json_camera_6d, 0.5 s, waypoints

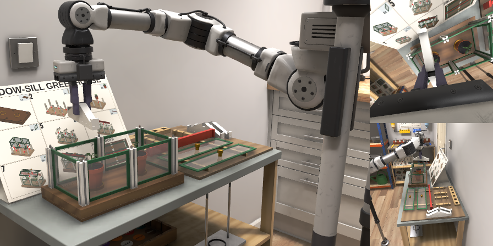R -253 -34 1022, 0 97 25, 83 -14 54, 18. Base. Camera 446, 1 -97 -25
{"arm": {"position": [-0.253, -0.034, 1.022], "rotation": [-0.555, -0.206, 0.806, 0.832, -0.135, 0.538], "gripper": 0.018}, "base": [0.000, 0.000, 0.000]}

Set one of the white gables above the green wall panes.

{"arm": {"position": [-0.278, 0.018, 0.957], "rotation": [-0.708, -0.183, 0.682, 0.706, -0.168, 0.688], "gripper": 0.000}, "base": [0.000, 0.000, 0.000]}
